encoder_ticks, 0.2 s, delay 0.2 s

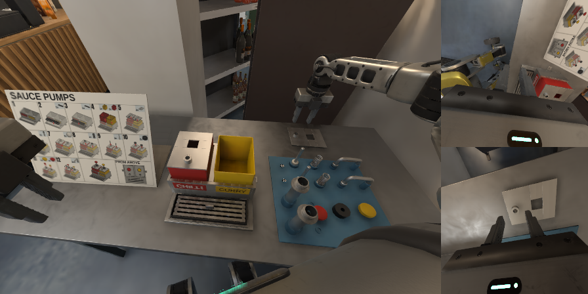R joints 83 57 -97 57 -86 77 22, 506 -485 854, 0 0 -100, -39 -92 0, 44. L joints 116 62 -95 138 -68 93 -36, 280 200 1032, 0 0 -100, 92 -38 0, 22. Torso joints 397. Base. Head -17 49. Camera 115 -23 1267, 63 -19 -75, -29 -96 0
2991,2700,944,2694,1071,2927,2301,44,3364,2749,970,3615,1269,3106,1633,22,397,0,0,2048,1853,2602

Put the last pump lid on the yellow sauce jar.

2939,2696,941,2696,1072,2873,2306,44,3364,2749,970,3614,1269,3106,1632,22,397,0,0,2048,1853,2602
